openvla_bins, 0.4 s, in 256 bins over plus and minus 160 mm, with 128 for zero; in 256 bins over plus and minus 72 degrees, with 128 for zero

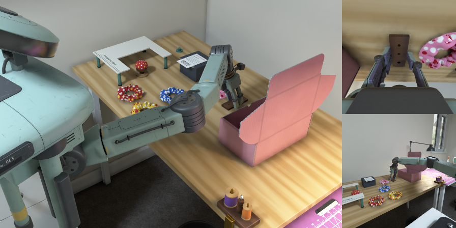R 251 -59 1602, 29 62 73, -61 -47 64, 39. Base. Camera 943, -1 -80 -60

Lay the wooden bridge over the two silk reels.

128 125 126 128 128 128 63 128 128 128
